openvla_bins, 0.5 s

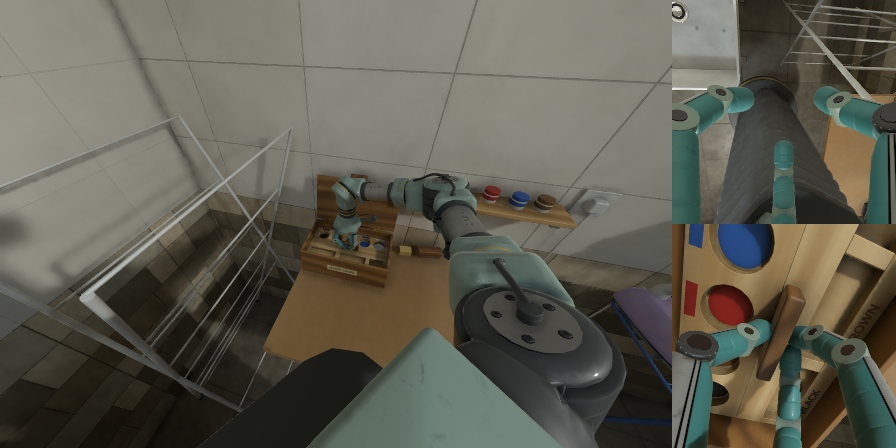R 44 77 836, 5 76 65, -42 61 -67, 11, tips 0 -20 147, 8 7 148, -4 9 142. L -425 167 117, -16 58 80, -29 -80 52, 55, tips 0 35 147, 30 -18 147, -31 -18 147. Base. Head -38 42. Camera 718, 0 -74 -67

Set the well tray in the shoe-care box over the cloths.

128 128 128 128 128 128 70 128 123 128 139 133 127 113 132 131 128 128 128 128 128 128 99 128 128 128 128 128 128 128 128 128 128 128 128 128 128
